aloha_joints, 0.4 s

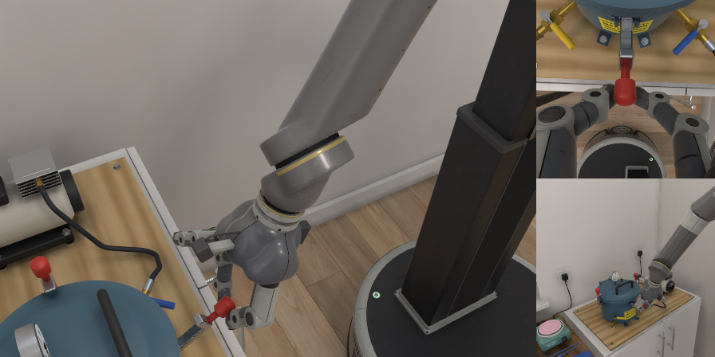R joints 102 51 10 97 -38 14 113, 18 -667 917, -2 -37 -93, -100 1 2, 9, tips 0 -18 177, 30 123 158, 0 14 178, -30 123 158. Torso joints 888. Camera 408 -819 1622, -60 32 -73, 47 88 0
[1.772, 0.898, 0.180, 1.698, -0.671, 0.240, 1.978, 0.06, 0.000, -0.018, 0.177, 0.030, 0.123, 0.158, 0.000, 0.014, 0.178, -0.030, 0.123, 0.158, 0.888]

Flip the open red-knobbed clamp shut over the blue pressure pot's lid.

[1.831, 0.859, 0.264, 1.642, -0.654, 0.366, 1.868, 0.00, 0.000, -0.014, 0.175, 0.030, 0.125, 0.157, 0.000, 0.013, 0.178, -0.030, 0.125, 0.157, 0.888]
